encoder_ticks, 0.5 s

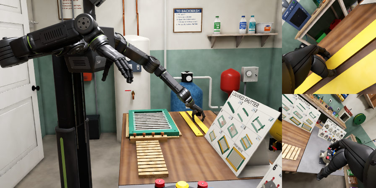R joints 121 105 -105 123 -100 72 -161, 400 -440 413, 0 0 -100, 100 0 0, 81, tips 13 -10 103, 18 89 104, 3 90 105, -11 90 102, -24 88 86. L joints 53 39 -96 46 37 -25 76, 590 394 13, 0 0 -100, -92 -38 0, 36, tips 13 -16 104, 20 -64 105, 5 -64 105, -8 -34 54, -18 -33 48. Torso joints 901. Base. Camera 747 -1185 539, -32 92 -21, 94 33 -2
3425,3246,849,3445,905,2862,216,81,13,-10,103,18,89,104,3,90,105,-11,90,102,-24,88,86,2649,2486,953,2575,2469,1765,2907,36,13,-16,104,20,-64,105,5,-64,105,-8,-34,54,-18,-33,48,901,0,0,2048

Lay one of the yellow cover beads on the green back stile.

3426,3247,850,3446,905,2862,215,81,13,-10,103,18,89,104,3,90,105,-11,90,102,-24,88,86,2696,2613,977,2817,2430,1639,2938,21,14,-24,103,20,-58,104,5,-58,104,-8,-34,51,-18,-33,45,901,0,0,2048
